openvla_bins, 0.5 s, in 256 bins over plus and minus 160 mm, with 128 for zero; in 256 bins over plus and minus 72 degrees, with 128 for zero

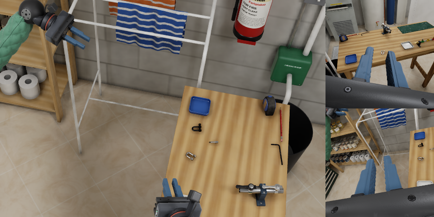R 20 203 1300, -18 -56 81, 97 4 25, 15. L -271 -228 1660, 86 51 0, -48 82 -31, 22. Camera 1619, 6 -60 -80

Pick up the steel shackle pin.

152 113 181 122 115 135 35 200 178 159 126 111 127 52
